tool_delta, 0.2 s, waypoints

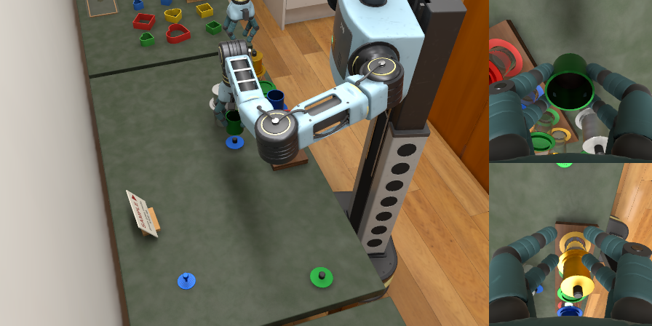R -11 954 1417, 0 100 0, 93 0 38, 28, tips 19 -22 131, 19 22 131, -19 22 131, -19 -22 131. L -28 978 1050, 0 100 -1, -100 0 8, 33, tips 19 24 130, 19 -25 131, -19 -25 131, -19 24 131. Base. Camera 1128, 0 74 67, 100 0 0

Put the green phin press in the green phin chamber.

R535497525500501501499t500500500i500500500m500500500r500500500 L435483484500499499485t500488497i500520494m500520494r500482494
